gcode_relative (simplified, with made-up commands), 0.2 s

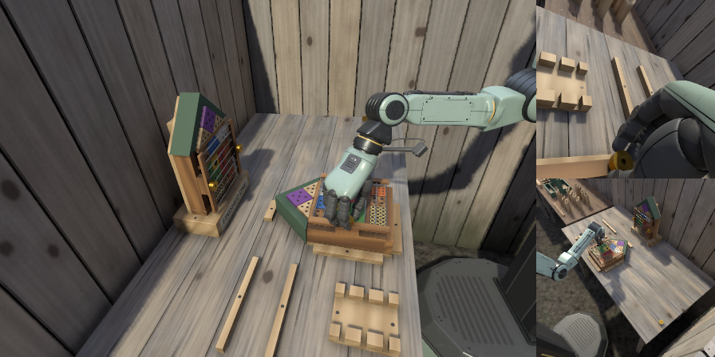R 619 209 110, 0 0 -100, 72 70 0, 21, tips 20 35 149, 31 75 150, 8 76 150, -13 48 79. Base. Camera 698 751 637, 15 -79 -59, -99 -11 -10

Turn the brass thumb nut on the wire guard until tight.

G91 G1 X0.0 Y0.0 Z0.0 A0.0 B0.0 C0.0 S3.5
M100 (thumb) 1.0 10.0 -3.4
M100 (index) -0.3 -4.2 -1.1
M100 (middle) -0.2 -4.2 -1.5
M100 (ring) 0.0 0.0 -3.0
